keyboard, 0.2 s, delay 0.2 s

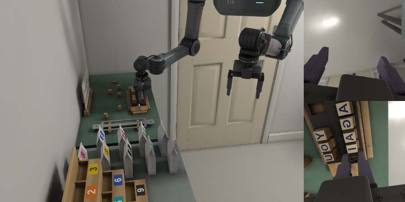R -69 715 1316, -2 100 2, 99 2 13, 17. L 335 482 920, 0 100 0, -95 0 30, 94. Base. Camera 773, -1 48 87, 100 2 0

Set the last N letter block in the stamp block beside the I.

R> z11
